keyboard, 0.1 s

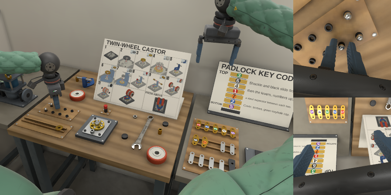R 267 344 776, 0 100 0, -100 0 8, 110. L -372 641 863, 0 100 0, -46 0 89, 20. Base. Camera 665, 3 56 83, 100 -6 0

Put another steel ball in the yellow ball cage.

-
